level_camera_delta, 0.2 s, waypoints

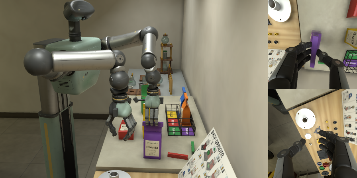R -60 548 1034, 0 100 0, 95 0 -32, 38, tips 0 -29 145, 23 27 146, 0 27 147, -23 27 146. L 85 618 1285, -2 100 -9, 15 9 98, 9, tips 0 18 144, 23 -8 147, 0 -9 147, -23 -9 146. Base. Camera 821, 0 32 95, 100 1 0

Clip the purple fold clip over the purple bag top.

R500500500t500500500i500500500m500500500r500501500 L500511500500500500491t500475488i500516493m500517492r500516493
